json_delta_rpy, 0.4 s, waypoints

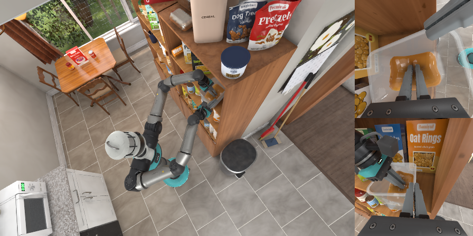R 392 412 1577, 40 84 -36, 88 -46 -10, 2. L 377 498 1516, 46 5 -89, -56 -76 -33, 8. Camera 440 -115 2493, -25 36 -90, 95 26 -16

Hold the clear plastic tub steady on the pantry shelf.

{"right": {"position": {"x": -0.4, "y": 0.1, "z": 0.0}, "rotation": {"roll": 0.3, "pitch": -0.1, "yaw": 0.4}, "grip": 0.02}, "left": {"position": {"x": 0.0, "y": -0.1, "z": -0.9}, "rotation": {"roll": -0.1, "pitch": 0.0, "yaw": 0.0}, "grip": 0.06}}
